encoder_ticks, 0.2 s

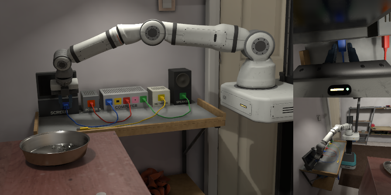R joints 17 76 35 -26 65 85, 783 -320 50, -1 -40 -92, -100 1 0, 26. Torso joints 544. Base. Camera 834 1328 442, -23 -95 -22, -97 25 -3
2237,2913,2447,1749,2782,3012,26,544,0,0,2048

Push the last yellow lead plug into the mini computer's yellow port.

2235,2900,2457,1750,2784,3010,34,544,0,0,2048
